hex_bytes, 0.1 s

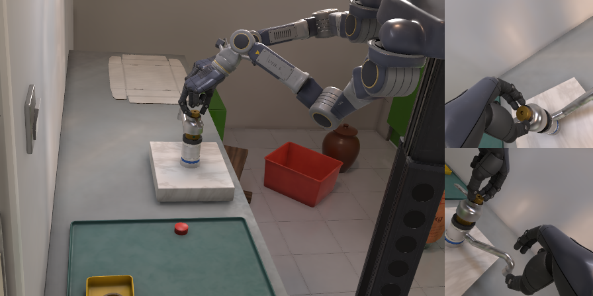R 2 676 1653, -29 94 -18, -80 -34 -49, 46, tips 15 16 124, 24 77 126, 6 78 126, -10 40 67, -22 40 59. L -3 658 1480, 1 100 1, 94 -1 33, 27, tips 15 -26 124, 24 -68 125, 6 -68 125, -10 -40 64, -22 -39 57. Base. Camera 884, 5 46 89, 99 -11 0

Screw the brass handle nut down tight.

8008008008008008008538008008008008008008008008008008008008008008008008008007FB7FC566BDA8017DF80080181980080D8148008008008007FF7FF80D800800800
